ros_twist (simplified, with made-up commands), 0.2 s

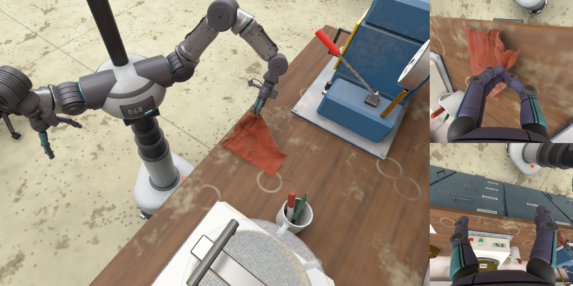R 240 -199 224, 13 13 -98, -71 71 0, 83, tips 0 -50 96, 8 49 97, -8 49 97. L 270 371 81, 22 -41 -89, -41 78 -46, 0, tips 0 6 97, 8 -3 98, -8 -2 99. Camera 709 -7 738, -49 24 -84, 43 90 1

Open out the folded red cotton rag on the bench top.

right_twist: {linear: {x: 0.000, y: 0.000, z: 0.000}, angular: {x: 0.00, y: 0.00, z: 0.00}}
right_gripper: {position: 0.083}
right_thumb: {thumb_x: 0.000, thumb_y: 0.000, thumb_z: 0.000}
right_index: {index_x: 0.000, index_y: 0.000, index_z: 0.000}
right_middle: {middle_x: 0.000, middle_y: 0.000, middle_z: 0.000}
left_twist: {linear: {x: -0.049, y: 0.097, z: -0.091}, angular: {x: -0.59, y: -0.29, z: -0.04}}
left_gripper: {position: 0.000}
left_thumb: {thumb_x: 0.000, thumb_y: 0.000, thumb_z: 0.000}
left_index: {index_x: 0.000, index_y: 0.000, index_z: 0.000}
left_middle: {middle_x: 0.000, middle_y: 0.000, middle_z: 0.000}
